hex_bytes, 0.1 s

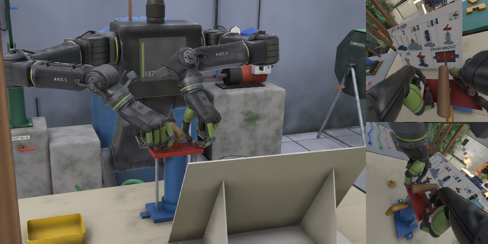R -57 434 1117, 19 98 6, 88 -14 -45, 10, tips 17 29 105, 18 64 108, 7 44 64, -10 41 57, -22 42 52. L 37 432 1151, -19 98 -6, -75 -11 65, 10, tips 18 -28 107, 19 -63 107, 6 -43 65, -9 -40 58, -21 -40 53. Base. Camera 612, 0 30 95, 100 -1 0

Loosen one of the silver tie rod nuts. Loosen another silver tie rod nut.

7F47FB7FC8027EF960E0C7FE7F08088008008008008008008008008008008008008067FA80180A7FBA79E758008008008008008008008008008007E782980280081C800800800
